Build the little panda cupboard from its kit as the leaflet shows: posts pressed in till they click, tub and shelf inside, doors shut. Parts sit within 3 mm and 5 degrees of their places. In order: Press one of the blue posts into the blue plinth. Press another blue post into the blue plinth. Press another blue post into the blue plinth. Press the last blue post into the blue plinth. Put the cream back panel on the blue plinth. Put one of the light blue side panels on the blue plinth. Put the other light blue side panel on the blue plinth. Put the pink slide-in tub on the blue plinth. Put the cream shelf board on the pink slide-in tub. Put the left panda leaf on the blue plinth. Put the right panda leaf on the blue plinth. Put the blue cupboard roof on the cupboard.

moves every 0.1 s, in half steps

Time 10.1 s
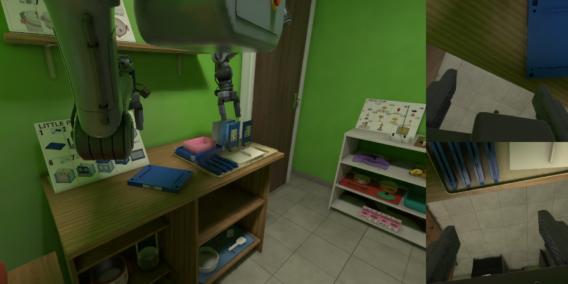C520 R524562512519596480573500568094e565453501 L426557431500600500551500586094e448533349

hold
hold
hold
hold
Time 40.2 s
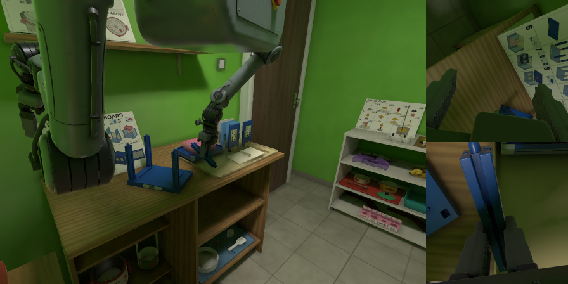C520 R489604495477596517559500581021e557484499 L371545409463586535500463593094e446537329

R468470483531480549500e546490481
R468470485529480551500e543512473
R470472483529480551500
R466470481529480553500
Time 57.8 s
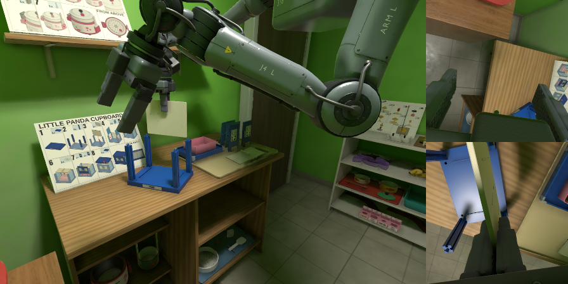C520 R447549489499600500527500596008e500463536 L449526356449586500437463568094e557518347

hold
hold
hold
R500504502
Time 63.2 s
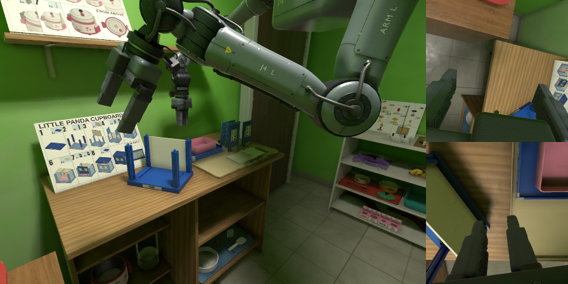C520 R464571513498600499565502576026e515457547 L449526356449586501437463568094e557518348

R568498591498562500500
R566500589500560500500
R564502587500562500500
R562502585498562500500
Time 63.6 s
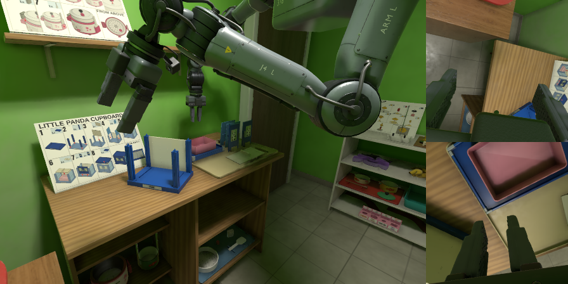C520 R479571533498600500593502537026e525444553 L449526356449586501437463568094e557518348

R562504587498562500500
R562504587500562502500
R564506587502562502500
R564506589500560500500
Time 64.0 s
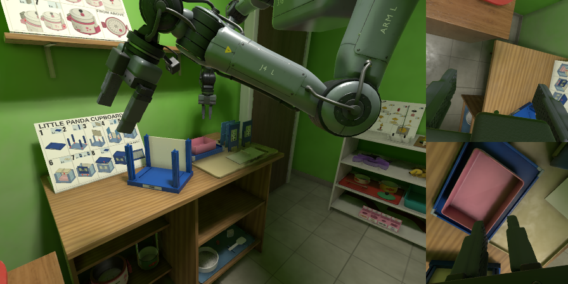C520 R492571550497600501600503495026e530435555 L449526356449586501437463568094e557518348

R566508591500562500500
R568508593500562502500
R570510595500558502500
R570514597502556500500
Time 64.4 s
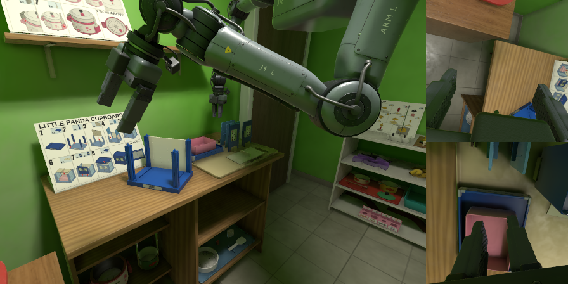C520 R509573574497600502583504445026e532433556 L449526356449586501437463568094e557518348

R568520591502550500500
R553532571500530502500
R535540547
R518528522
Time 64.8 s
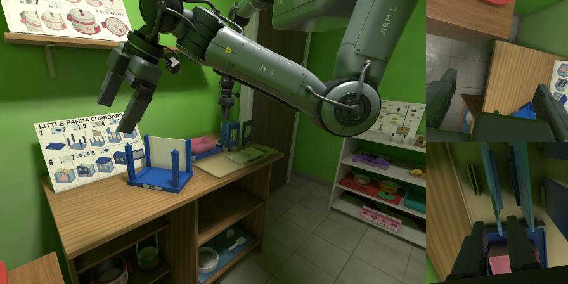C520 R521580590497600503567504426026e532441555 L449526356449586501437463568094e557518347

hold
hold
hold
R518506512
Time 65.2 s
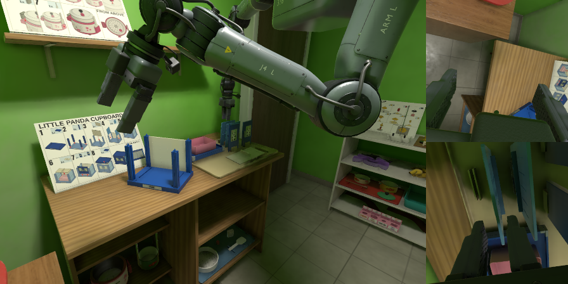C520 R521581591497600503568504426026e532443555 L449526356449586501437463568094e557518347

R532514527
R526526522
R510538510502500500500
R502544502
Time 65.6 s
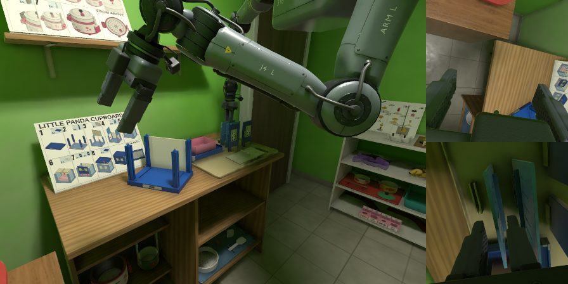C520 R526587595497600503568504427026e533450554 L449526356449586501437463568094e557518347

R498544502
R498542502
R500540500
R500524500
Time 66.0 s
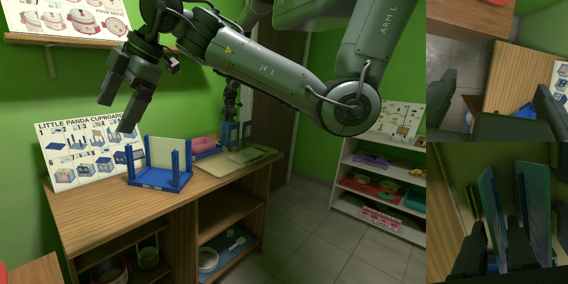C520 R526596595497600503568504427026e533461551 L449526356449586500437463568094e557518347

hold
hold
R500500500500500500474
hold
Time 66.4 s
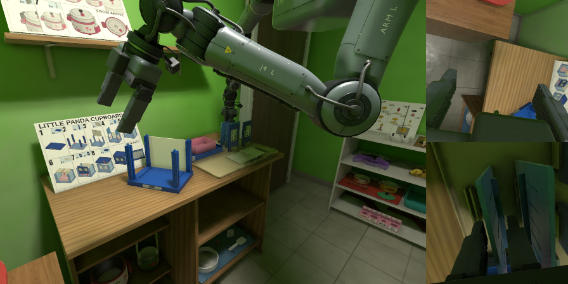C520 R526597595497600504568505427026e533462551 L449526356449586500437463568094e557518347

hold
hold
hold
hold
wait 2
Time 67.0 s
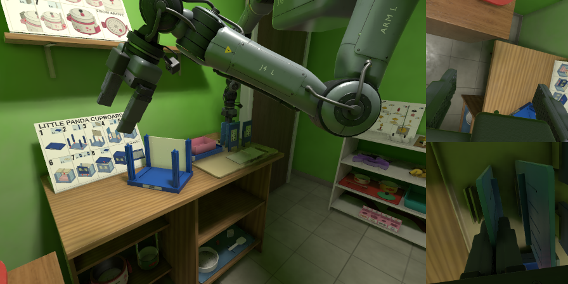C520 R526597595497600504568505427008e533462551 L449526356449586501437463568094e557518347

R500472500
R500444496
R494424478506500504500
R487418450514496512500
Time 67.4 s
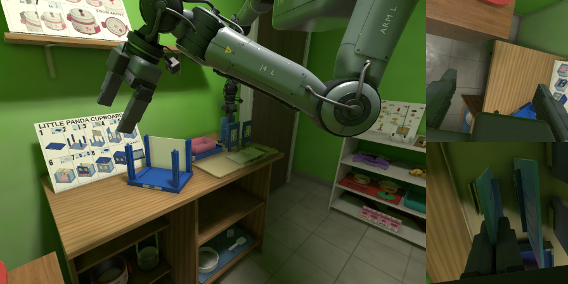C520 R525587593496600506568508427008e533449555 L449526357449586501437463568094e557518347

R477426428522494520500
R466438413530492527500e512422504
R460450401528490523500e514450502
R454456397520490516500e506466500 Le500500500
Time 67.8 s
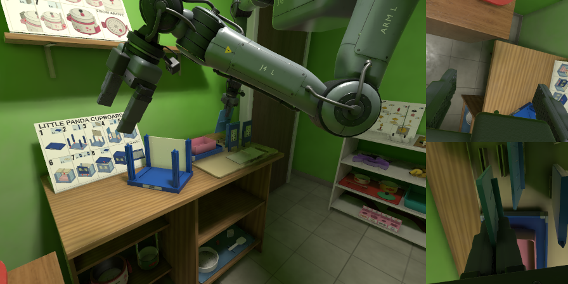C520 R519572575478594525568533435008e535430556 L449526356449586500437463568094e557517348

R452460401510488506500
R448466399504488500500
R442466401502488498500
R440470401502488496500
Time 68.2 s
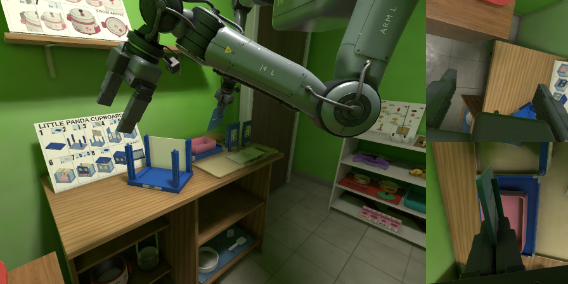C520 R507563552474592528573538443008e535425556 L449526356449586500437463568094e557518347

R436470405502488494500
R432472405502488494500
R428474409502488496500
R426474411502488496500
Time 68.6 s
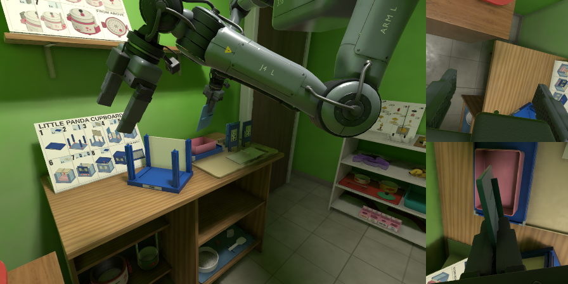C520 R494558534475593528579536450008e532431556 L449526356449586500437463568094e557518347

R424474415502490496500
R419476419502490496500
R417478420504488494500
R413478422504488494500
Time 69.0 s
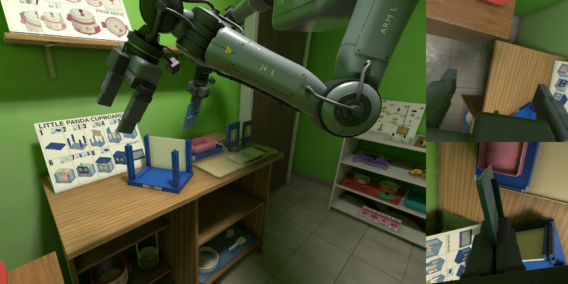C520 R474551512475593527585534459008e521448552 L449526356449586500437463568094e557518347

R411480428504490496500e423574449
R409482430502490496500e413548438
R403482432502488494500e407520436
R401484436500488492500e407496434
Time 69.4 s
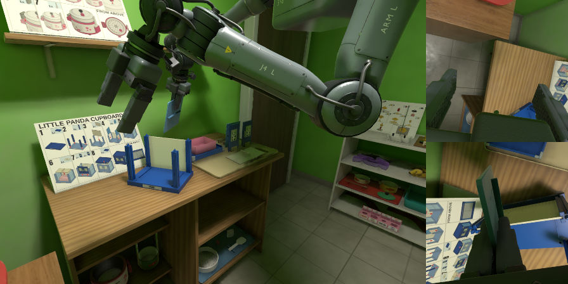C520 R453547497477594526589531467008e503459539 L449526356449586500437463568094e557517347

R401486440490490486500e417476440
R401488442478490478500e427460445
R399492448472492473500e433464439
R401498454470492473500e435472427
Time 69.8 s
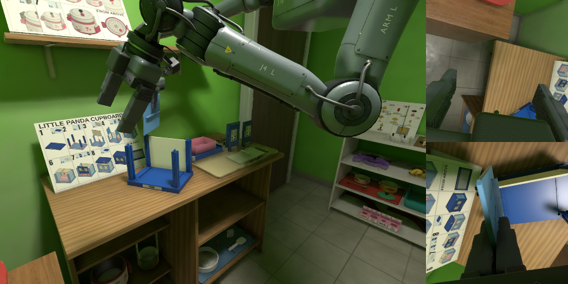C520 R431545484491599512595512471008e485453525 L449526356449586500437463568094e557518347

R419516469478494482500e445486427
R438528485488500492500
R470524493
R492510500500500500500
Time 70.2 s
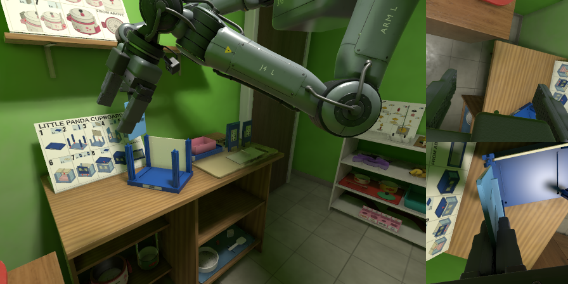C520 R417549479500600500596500473008e476452511 L449526356449586500437463568094e557518347

R500502502500500500500
hold
hold
hold
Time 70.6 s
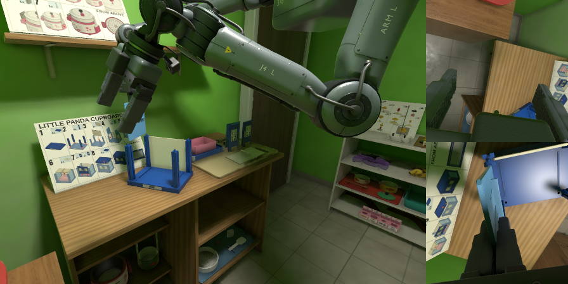C520 R417549479500600500596500473008e476452511 L449526356449586500437463568094e557518347

R500504502
R500508502
R500510502
R498510500
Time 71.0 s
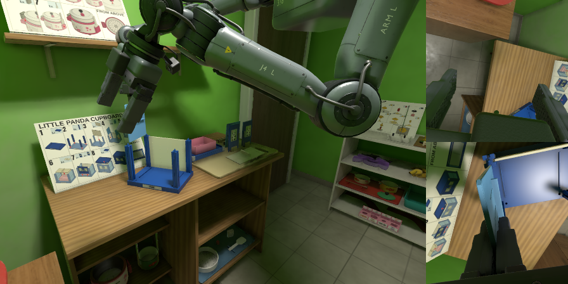C520 R417551480500600500596500473008e476453511 L449526356449586501437463568094e557518347

R500510500
R500508500
R500508500
R500510500
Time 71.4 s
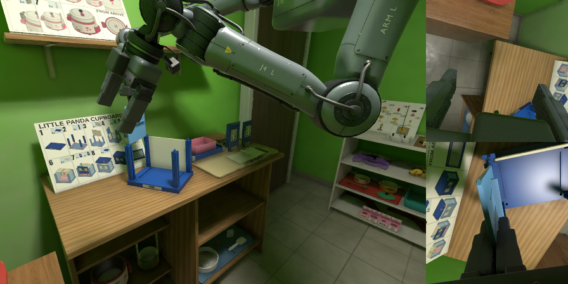C520 R417553479500600500596500473008e476454510 L449526356449586501437463568094e557518347

R500510500
R500508500
R500506500
hold
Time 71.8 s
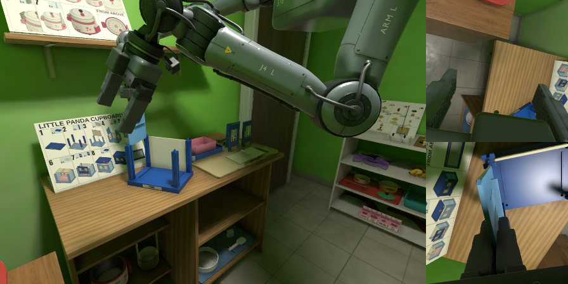C520 R417555479500600500596500473008e476455509 L449526356449586500437463568094e557518347

hold
R500504500
R500534500
R500566500
